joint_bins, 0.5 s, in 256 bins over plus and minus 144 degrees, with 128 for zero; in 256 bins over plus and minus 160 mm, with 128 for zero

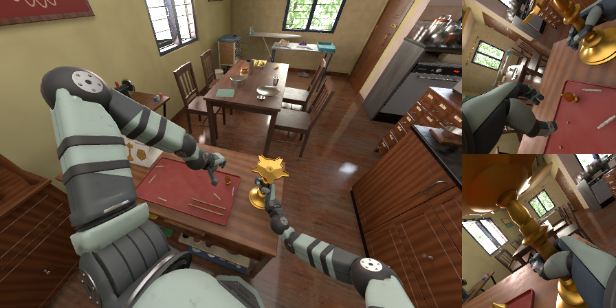R joints 62 5 54 71 -52 25 -18, 523 162 955, 17 99 -2, 99 -17 2, 0, tips 12 40 102, 17 43 106, 4 37 103, -10 38 102. L joints 152 43 0 132 20 28 -44, 442 324 1013, 5 18 -98, -99 12 -3, 45, tips 13 -11 105, 20 -68 105, 5 -68 105, -8 -34 55. Torso joints 814. Base. Head 33 46. Camera 121 46 1548, 58 37 -72, 54 -84 0

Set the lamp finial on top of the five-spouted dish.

128 128 128 128 128 128 128 0 128 128 128 128 128 128 128 128 128 128 128 128 104 139 134 122 93 142 91 142 128 128 128 128 128 128 128 128 128 128 128 128 128 128 128 128 128 128
